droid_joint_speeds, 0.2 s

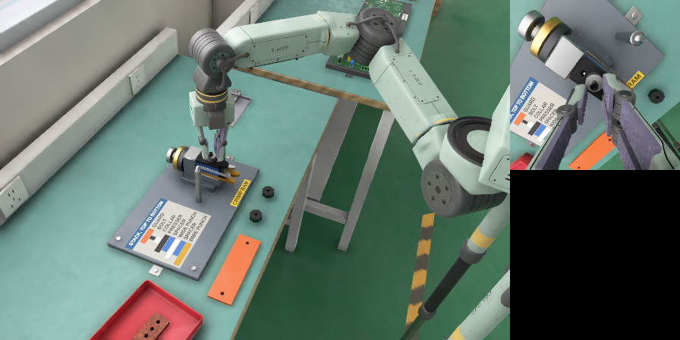R joints 44 108 -85 99 -72 92 102, 726 64 126, 1 0 -100, -72 -69 -1, 18. Torso joints 614. Base. Camera 344 685 806, 28 -64 -71, -89 -46 6

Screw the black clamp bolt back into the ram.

[0.01, -0.18, 0.16, 0.02, -0.14, 0.18, -2.07, 0.85, -0.002, 0.000, 0.000, 0.00]
